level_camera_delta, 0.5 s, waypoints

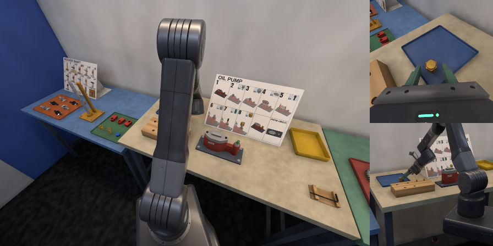R -38 571 690, -41 65 64, 84 0 54, 54. Camera 1477, 0 70 72, 100 0 0

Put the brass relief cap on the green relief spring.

R492514514500500500500
